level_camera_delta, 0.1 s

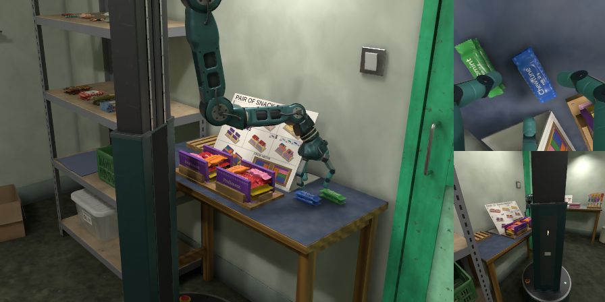R 289 659 1501, 0 100 -1, -97 0 26, 78, tips 0 -48 153, 41 24 152, -41 24 153. Base. Camera 730, 0 34 94, 100 -1 0

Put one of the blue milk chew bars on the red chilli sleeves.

R500503500500500500497t500503500i498499500m502499500 B500500500
